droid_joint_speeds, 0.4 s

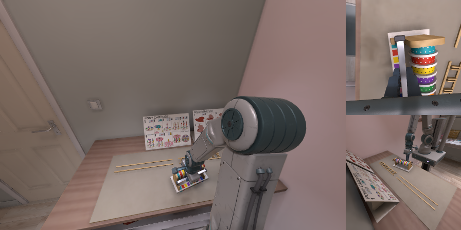R joints 36 11 33 146 -11 14 84, 381 -16 101, 20 4 -98, 96 22 20, 11. Torso joints 542. Base. Camera 12 134 739, 85 -16 -50, -18 -98 0

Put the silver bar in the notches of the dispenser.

[-0.21, 0.11, -0.22, 0.01, -0.18, -0.12, 0.17, 0.93, 0.000, 0.000, 0.000, 0.000]
